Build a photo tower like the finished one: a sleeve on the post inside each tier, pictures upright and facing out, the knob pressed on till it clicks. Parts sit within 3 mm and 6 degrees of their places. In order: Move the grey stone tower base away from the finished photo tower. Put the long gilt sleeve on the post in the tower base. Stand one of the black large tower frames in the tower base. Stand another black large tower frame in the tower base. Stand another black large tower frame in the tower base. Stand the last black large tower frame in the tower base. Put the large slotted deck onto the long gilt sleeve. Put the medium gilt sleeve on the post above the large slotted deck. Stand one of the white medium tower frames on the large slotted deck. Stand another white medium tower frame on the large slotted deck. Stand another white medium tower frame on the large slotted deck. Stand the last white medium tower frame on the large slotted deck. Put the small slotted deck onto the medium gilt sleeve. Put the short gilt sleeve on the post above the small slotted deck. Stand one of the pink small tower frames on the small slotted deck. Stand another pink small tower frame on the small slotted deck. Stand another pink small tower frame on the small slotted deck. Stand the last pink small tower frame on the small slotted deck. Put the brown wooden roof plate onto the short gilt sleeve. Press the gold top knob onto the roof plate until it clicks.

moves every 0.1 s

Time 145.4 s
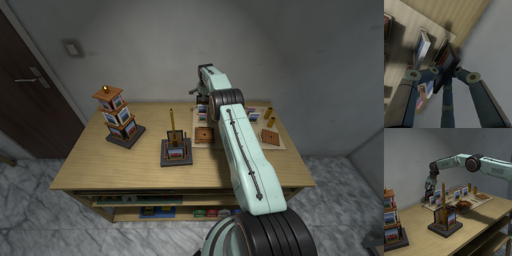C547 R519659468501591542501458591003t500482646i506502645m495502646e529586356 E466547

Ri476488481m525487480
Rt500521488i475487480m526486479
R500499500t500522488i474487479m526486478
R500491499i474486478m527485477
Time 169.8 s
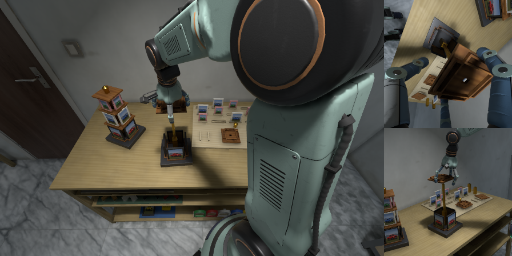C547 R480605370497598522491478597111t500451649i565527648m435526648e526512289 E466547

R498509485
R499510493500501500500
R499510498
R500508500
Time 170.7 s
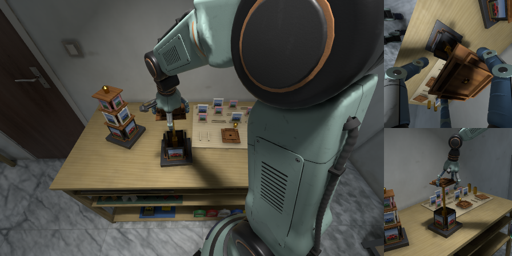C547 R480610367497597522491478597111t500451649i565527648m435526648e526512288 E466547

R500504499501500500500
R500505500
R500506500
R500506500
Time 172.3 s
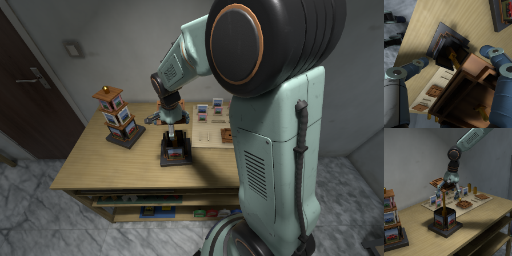C547 R479627368496598518491482598114t500451649i570528643m435526644e520516298 E466547

Rt500494500i477493507m519495506
R498505504t500490499i483498505m513499504
Rt500488498i488503502m510505502
Ri487504502m510505502
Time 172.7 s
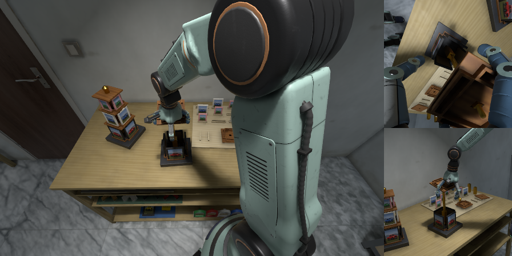C547 R479626368495598518491481598120t500441648i570524644m432523644e521515297 E466547

R499505502i485504502m512506502
R499504502i484504503m514505503
R499503502i482504503m516505503
R500502502i481504504m517504504
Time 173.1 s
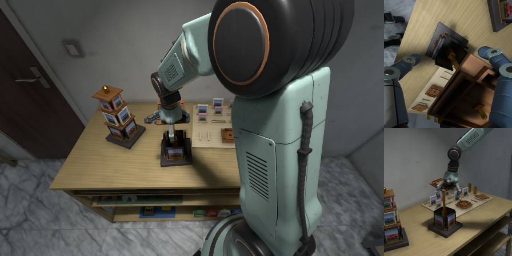C547 R480626367496598518491482598123t500436647i567527644m433527644e521515296 E466547

R500502501i480504504m519504504
R500501501i478504504m520504504
R500501501i476503505m522504505
R500500500i474503505m524504505
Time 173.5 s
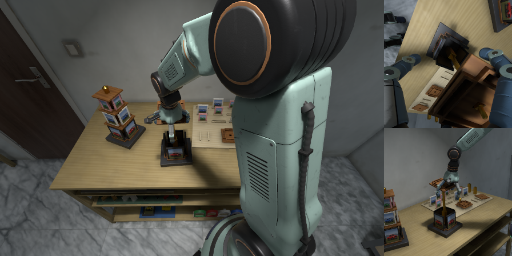C547 R480626367496598517491483598123t500436647i567530644m435530644e522515296 E466547

Ri472503505m526504505
Ri469503504m529503504
Ri466502504m531503504
Ri464502504m533502504
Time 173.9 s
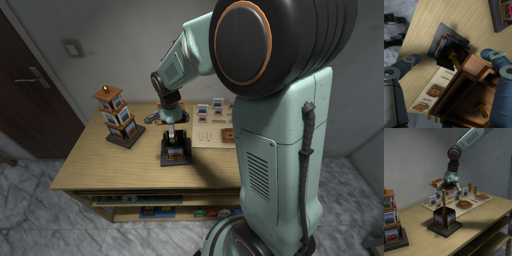C547 R480626366496599517491483598125t500436647i567533644m435535644e522515296 E466547

Ri462501504m534501504
Ri460501503m536500504
Ri458500503m537499504
Ri456500503m539498504
Ri454500502m540497503
Ri452499502m542497503
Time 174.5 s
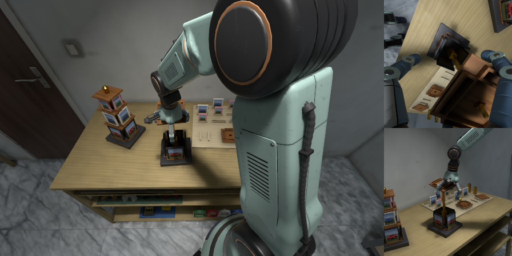C547 R480626366496599517491483598125t500436647i566535644m436536644e522515296 E466547

R500502502i451498501m543496503
Ri449497501m544495503
Ri448496501m545495503
Ri447497500m546495503
hold
Rm546495502
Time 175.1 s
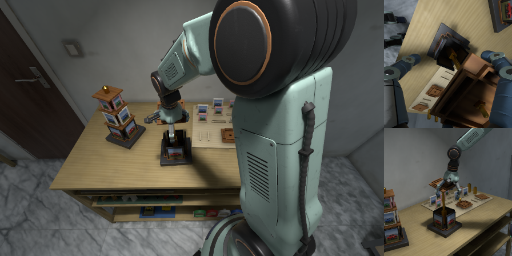C547 R480626367496599517491483598123t500436647i565535644m438535644e522515296 E466547

Ri446497499
Rm546496502
Rm546496502
Ri446498499
Rm547496502
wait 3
Ri446498498m547496501
Rm547497501
hold
Ri469498504m527498504
R500501500i487497505m511498504
R500500500i492497504m507498503
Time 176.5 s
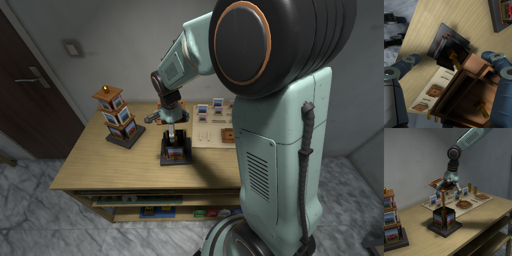C547 R480626367496599517491483598124t500436647i565537643m437535644e522515296 E466547

Rt500501500i492497504m507498503
R500500500i492498503m507499502
Ri492499503m507500502
Rt500498500i488497504m511498503
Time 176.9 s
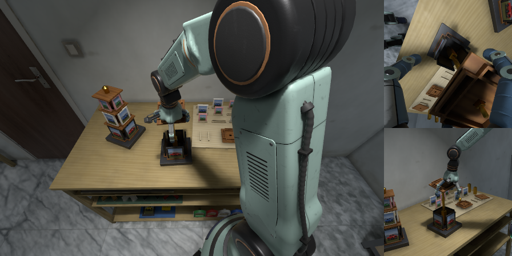C547 R480626367496599516491484598127t500437647i569536644m434534644e522515296 E466547

Rt500502501i483494505m515495504
Rt500506501i479492505m520492504
hold
Ri481494503
